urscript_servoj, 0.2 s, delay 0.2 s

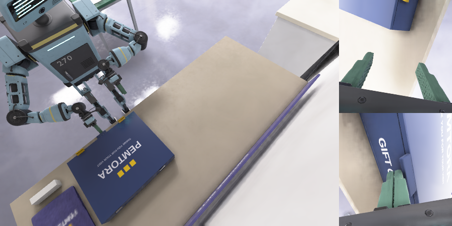R joints 67 40 -85 108 7 -69 -7, 533 -168 882, 77 0 -64, 64 1 77, 0. L joints 78 36 -87 129 22 -94 0, 446 114 977, 71 0 -71, -71 -1 -70, 70. Torso joints 496. Base. Camera 1147 -13 1850, -37 25 -89, 66 75 -6
servoj([1.1622, 0.6965, -1.4896, 1.8915, 0.1223, -1.2015, -0.1147]) # right
rq_move(254) # right
servoj([1.3551, 0.6259, -1.5190, 2.2571, 0.3800, -1.6375, -0.0082]) # left
rq_move(92) # left
set_torso([0.496])
set_base([0.000, 0.000, 0.0000])

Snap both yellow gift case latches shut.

servoj([1.1514, 0.8379, -1.4748, 2.1175, 0.1518, -1.2887, -0.1179]) # right
rq_move(174) # right
servoj([1.3540, 0.6260, -1.5197, 2.2562, 0.3798, -1.6369, -0.0081]) # left
set_base([0.000, 0.000, 0.0001])
